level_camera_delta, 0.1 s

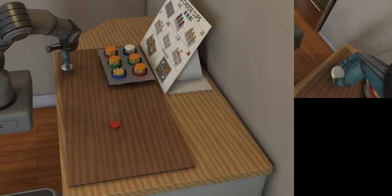R -293 741 1276, 0 100 0, -29 0 96, 34, tips 13 12 105, 18 60 106, 3 59 106. Base. Camera 788, 2 57 82, 100 -3 0

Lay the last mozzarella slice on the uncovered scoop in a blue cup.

R533461493500515500485t500505500i500497500m500498500 B500500500
